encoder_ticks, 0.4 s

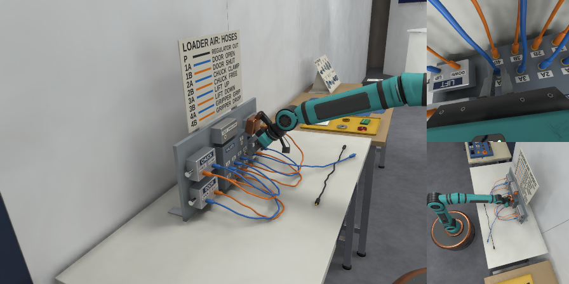R joints -11 4 105 3 26 -4, 823 154 114, 69 16 -71, -23 97 0, 13. Camera 63 1135 650, 66 -66 -36, -73 -68 -8
1923,2092,3243,2084,2347,1997,13

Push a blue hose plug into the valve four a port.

1922,2106,3227,2081,2348,2000,0
